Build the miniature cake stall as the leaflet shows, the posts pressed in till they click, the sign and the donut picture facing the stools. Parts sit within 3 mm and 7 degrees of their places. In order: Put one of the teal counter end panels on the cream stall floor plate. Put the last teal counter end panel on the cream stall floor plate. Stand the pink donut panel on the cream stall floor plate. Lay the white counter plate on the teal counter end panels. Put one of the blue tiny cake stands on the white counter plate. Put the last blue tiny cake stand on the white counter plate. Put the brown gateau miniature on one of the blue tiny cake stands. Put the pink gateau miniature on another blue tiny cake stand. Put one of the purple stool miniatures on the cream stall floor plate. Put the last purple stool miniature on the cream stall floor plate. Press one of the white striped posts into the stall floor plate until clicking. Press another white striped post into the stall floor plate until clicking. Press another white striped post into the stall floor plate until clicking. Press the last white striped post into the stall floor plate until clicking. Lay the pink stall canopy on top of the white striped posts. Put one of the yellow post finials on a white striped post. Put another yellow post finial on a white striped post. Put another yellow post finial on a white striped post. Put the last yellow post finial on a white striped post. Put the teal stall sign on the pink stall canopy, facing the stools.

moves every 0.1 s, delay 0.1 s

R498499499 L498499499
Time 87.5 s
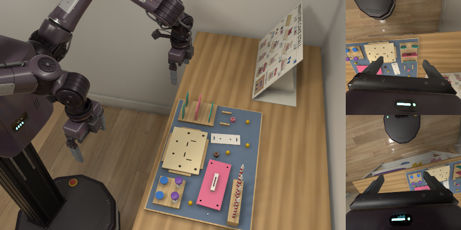C551 R439698386500600500539500592110e368606348 L503714477500600500539500592110e436631510

hold
R499497500
R499495500e503495501 L499500500e503497499
R498492500e503492500 Le504495500
R498491499e503490500 Le504494500
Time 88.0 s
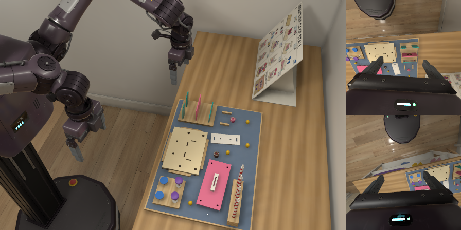C551 R439697386500600500538500592110e368605348 L503714477500600500539500592110e437631510

R498489499e502489501 Le504494500
R498486499e502487501 Le505492501
R498484500e503485501 Le506491501
R499483500e503483501 Le506490501
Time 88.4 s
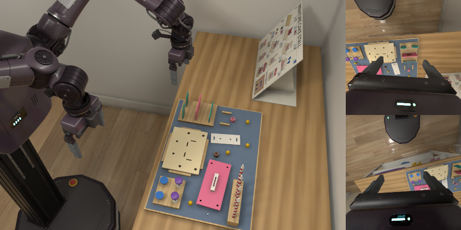C551 R439692386500600500539500592110e368600348 L503714477500600500539500592110e438628511

R499482499e503482501 Le506489500
R499480499e502481501 Le506488500
R498479499e502480501 Le507488500
R498479499e502480501 Le507488500
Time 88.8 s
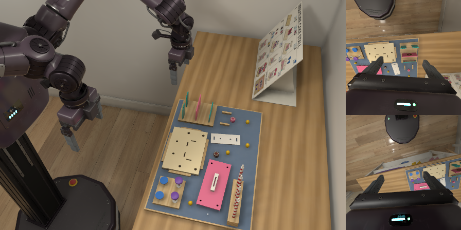C551 R439683386500600500538500592110e368592348 L503714477500600500538500592110e440623512

R498478500e502480501 Le507488499
R498477500e502480501 Le507488498
R498477499e502480501 Le507488498
R498478499e502480502 Le507488498
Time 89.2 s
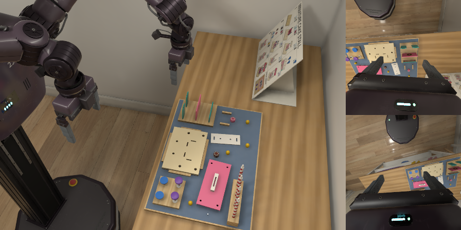C551 R439674386500600500538500592110e368583348 L503714477500600500539500592110e442617512

R499479499e502480502 Le507488497
R499480499e503480502 Le507488497
R498481499e503480501 Le507488497
R498482500e504481500 Le507488496
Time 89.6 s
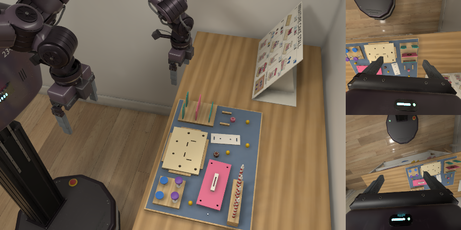C551 R439665386500600500539500592110e368574348 L503714477500600500539500592110e445612512

R498483500e505482500 Le507488496
R498485499e504483501 L498498500e507489496
R498487499e503486501 Le506492497
R498489499e503490501 Le505494497
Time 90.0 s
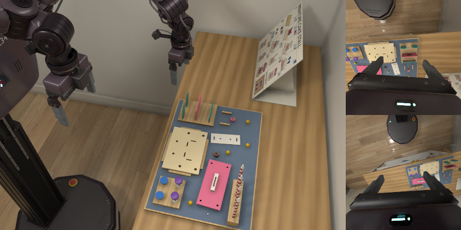C551 R439657386500600500539500592110e368566348 L503714477500600500539500592110e447606511

R498491500e502493501
R498493500e502495502
R498495499e502496502
hold
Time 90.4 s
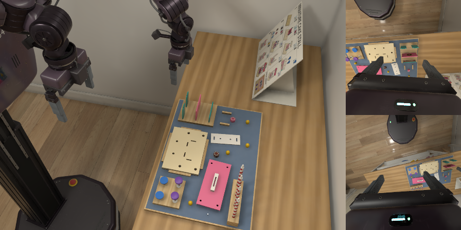C551 R439654386500600500538500592110e368562348 L503714477500600500539500592110e448604511

hold
hold
B503501496
L498498499 B510503486
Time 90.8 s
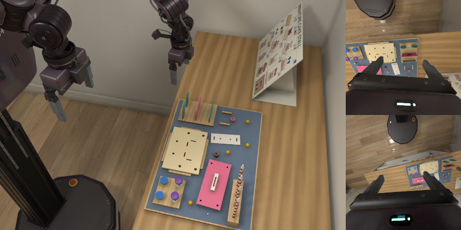C551 R439653385500600500539500592110e368562348 L503714476500600500539500592110e449604510

B520506472
B530508459
B538509450
B542510444
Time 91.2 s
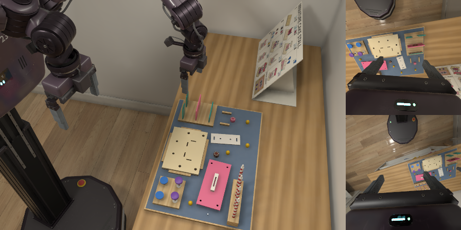C551 R446653374500600500549500587110e372562345 L520714457500600500549500587110e471604496

L500499498 B544511440
B543511441
B539510446
B533508454
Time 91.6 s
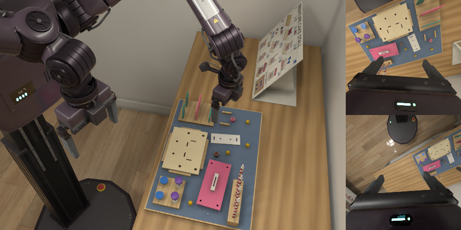C551 R455653356500600500562500578110e375562340 L541714426500600500562500578110e494604477

B526506464
B517504477
B507502490
hold
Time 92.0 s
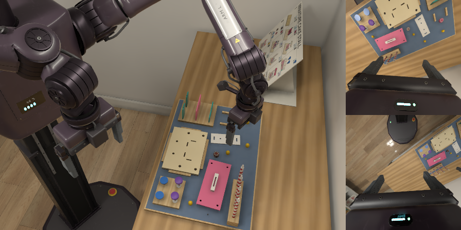C551 R457653345500600500569500572110e377562336 L550714407500600500569500572110e511604460

hold
hold
hold
hold
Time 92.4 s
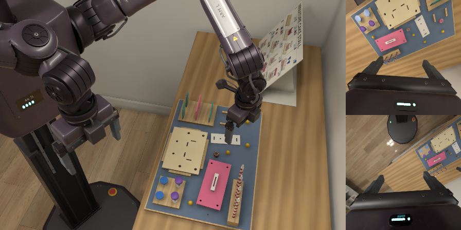C551 R456653347500600500569500572110e377562336 L549714408500600500569500572110e511604460

hold
hold
hold
hold
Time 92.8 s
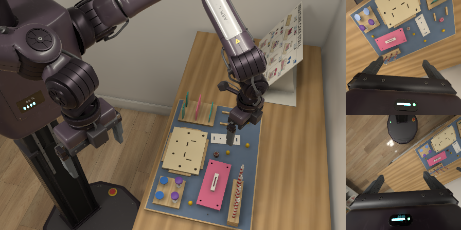C551 R457653346500600500569500572110e378562336 L550714407500600500569500572110e511604459

L497501502
R499500499 L496505504500502500500
L491510511500506500500
L486515520500509500479
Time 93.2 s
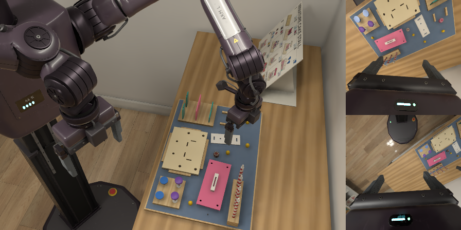C551 R457653346500600500569500572110e378562336 L549716409500600500571500570110e511604460

L480517531500513500500
L474518539500516500460
L472518542500518499460
L472518542500518499460e486513534
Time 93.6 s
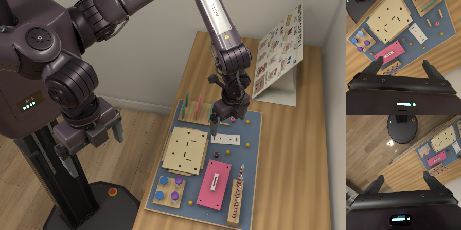C551 R457653346500600500569500572110e378562336 L540724423500600500584500554106e509608471

L472518540500518500460e485507528
L472518540500518500460e485494519
L472519541501518500460e489486508
L471519542501518500465e492483501
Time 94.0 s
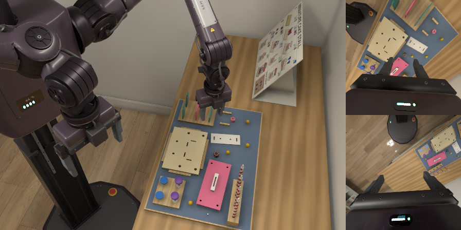C551 R457653346500600500569500572110e378562336 L529733441500600499596500528048e501610485

L471519543500518500500e495486497
L472519543500518500500
L472519542500518500500
L473518541500518500500
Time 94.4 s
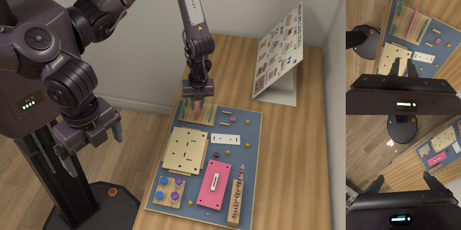C551 R457653346500600500569500572110e378562336 L517741459500600500600500501020e499603484

L476518536500516500500
L479519529500513500500
L485519519500509500500
L493517511500505499500
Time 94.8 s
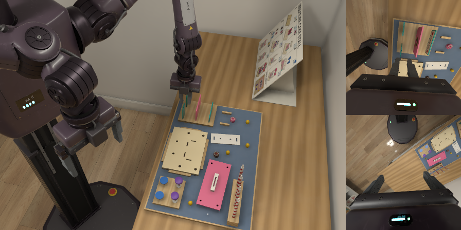C551 R457653346500600500569500572110e378562336 L507750473500600500598500478020e499605485

L496513504
L498509501
hold
L499500500
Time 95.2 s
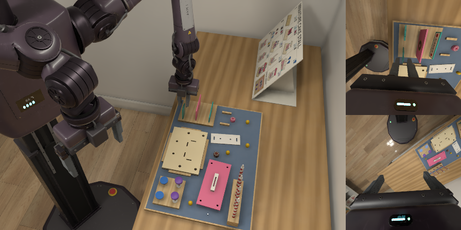C551 R457653346500600500569500572110e378562336 L506756475500600499597500476020e500611487

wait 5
L498498500
hold
L498499500
hold
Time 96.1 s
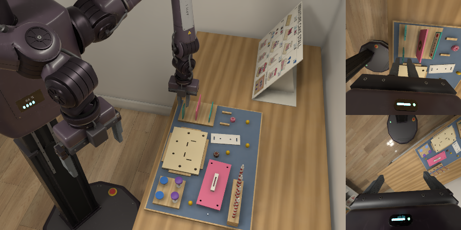C551 R457653346500600500569500572110e378562336 L506756475500600500597500476020e500611487

hold
L498510502
L498520503500499500500
L498520502
L499514500
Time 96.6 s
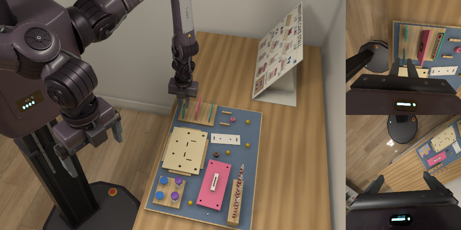C551 R457653346500600500569500572110e378562336 L506760476500600500597500476020e500616489

L499507499
hold
hold
L499499500500500500480
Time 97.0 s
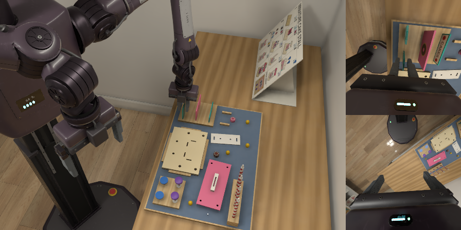C551 R457653346500600500569500572110e378562336 L506764476500600500597500477020e500620491

hold
hold
L498499500
hold
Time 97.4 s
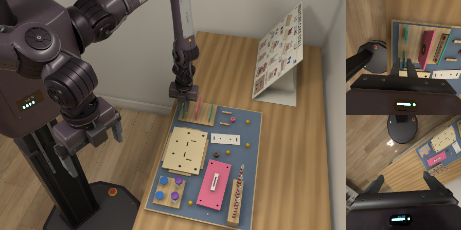C551 R457653346500600500569500572110e378562336 L506764476500600500597500477011e500620491

hold
hold
hold
L499494500
L499489500
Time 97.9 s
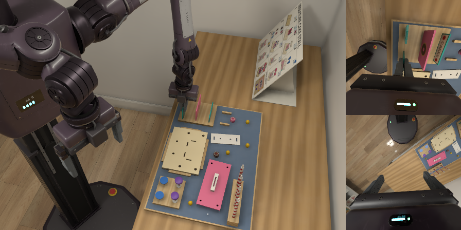C551 R457653346500600500569500572110e378562336 L506764476500600500597500477003e500620491

L499486500
L498487498500502499500
L499489491500507499500
L500490483500513500500
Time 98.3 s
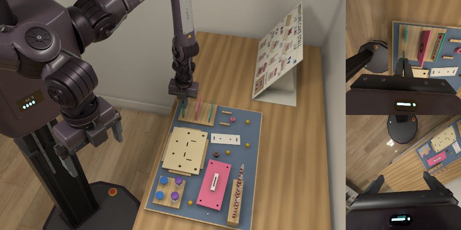C551 R457653346500600500569500572110e378562336 L506759475501600500597499476003e500615489

L502493474500521500500
L501497467500527500500e503508499
L501499463500530500500e503514501
L501499462501532500500
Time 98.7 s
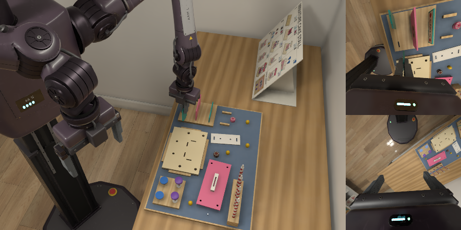C551 R457653346500600500569500572110e378562336 L507757465500600499586499448003e501615488

L502499461500532500500
L502499461500532500500
L501499461500532500500
L501499461500532500500
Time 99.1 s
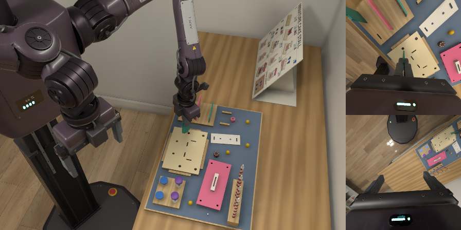C551 R457653346500600500569500572110e378562336 L508757448500600500551500414003e500626491

L502499461500532499500
L502499462500532499500
L501500465500529500500
L500501470501524500500
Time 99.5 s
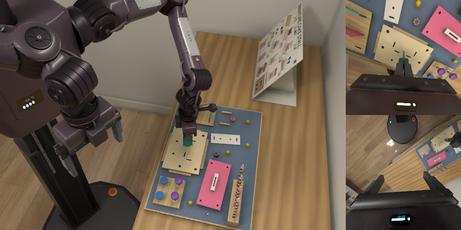C551 R457653346500600500569500572110e378562336 L510757431500600500504500400003e494651494

L499504479500517500500
L499506489500510500500
L499506497
L498504500
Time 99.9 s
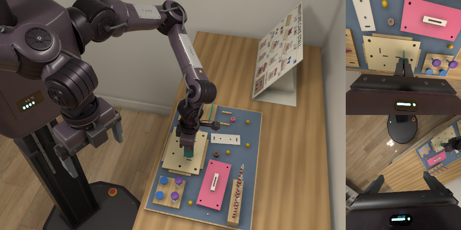C551 R457653346500600500569500572110e378562336 L510759421500600500476500403003e493664488

hold
L499500500
hold
hold
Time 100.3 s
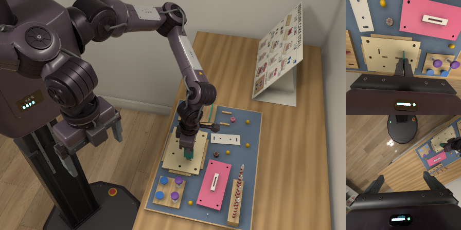C551 R457653346500600500569500572110e378562336 L510760421500600500477500403003e493664488

hold
hold
L499501501
L499502501
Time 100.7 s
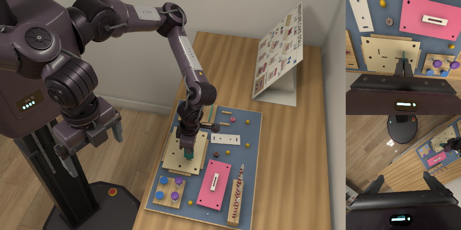C551 R457653346500600500569500572110e378562336 L510760421500600500477500403003e493664488

L499503500
L499503500
L499503500
L499503500
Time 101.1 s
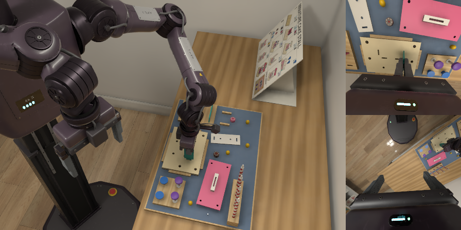C551 R457653346500600500569500572110e378562336 L510762421500600500477500403003e493665488

hold
hold
hold
L498501500
L498503500
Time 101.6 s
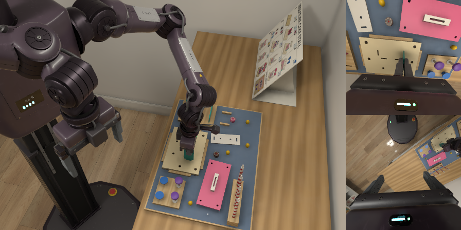C551 R457653346500600500569500572110e378562336 L510762421500600500477500403003e493665488

L499503500
L499501500500500500512
hold
hold
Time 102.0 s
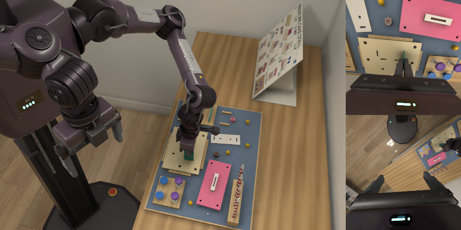C551 R457653346500600500569500572110e378562336 L510764421500600500477500403003e493666487

hold
hold
hold
L499493500
L499485500
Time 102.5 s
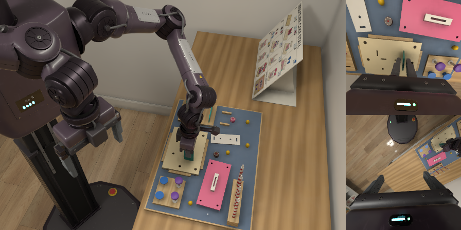C551 R457653346500600500569500572110e378562336 L510764421500600500477500403015e493666488

L498480500
L498479501
L499482504500502500500
L499487509500506500500
